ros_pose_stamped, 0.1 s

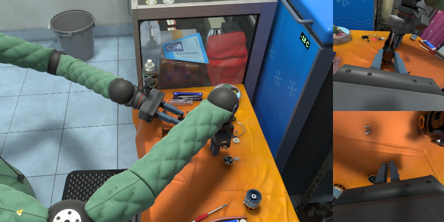R 968 -56 513, 0 0 -100, -8 100 0, 10. L 862 42 569, 87 -43 -25, -45 -89 0, 30. Camera 752 -666 1336, 7 69 -72, 99 -10 0
right_pose: {position: {x: 0.9685, y: -0.0559, z: 0.5128}, orientation: {x: 0.038, y: -0.999, z: 0.002, w: 0.002}}
right_gripper: {position: 0.0102}
left_pose: {position: {x: 0.8622, y: 0.0416, z: 0.5691}, orientation: {x: 0.769, y: -0.182, z: 0.596, w: 0.141}}
left_gripper: {position: 0.0304}

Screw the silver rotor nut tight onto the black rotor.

right_pose: {position: {x: 0.9681, y: -0.0564, z: 0.5244}, orientation: {x: 0.038, y: -0.999, z: -0.001, w: 0.002}}
right_gripper: {position: 0.0074}
left_pose: {position: {x: 0.8620, y: 0.0418, z: 0.5684}, orientation: {x: 0.770, y: -0.183, z: 0.595, w: 0.139}}
left_gripper: {position: 0.0207}
